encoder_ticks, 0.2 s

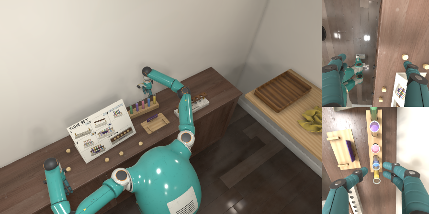R joints 129 67 -82 69 105 -100 35, 615 -277 982, 0 1 -100, 100 -7 0, 33, tips 0 -26 146, 12 25 146, -12 25 146. L joints 122 136 -78 118 -69 102 13, 298 502 976, 0 -1 -100, 100 1 0, 126, tips 0 75 145, 12 -74 147, -12 -74 147. Torso joints 357. Base. Camera -480 374 2382, 52 -37 -77, -56 -83 2
3513,2807,1110,2829,3240,915,2449,33,0,-26,146,12,25,146,-12,25,146,3441,3590,1157,3389,1268,3209,2191,126,0,75,145,12,-74,147,-12,-74,147,357,0,0,2048

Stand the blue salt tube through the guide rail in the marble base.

3498,2816,1111,2846,3237,929,2453,33,0,-26,146,12,24,146,-12,24,146,3441,3590,1157,3389,1268,3209,2192,126,0,75,145,12,-74,147,-12,-74,147,357,0,0,2048
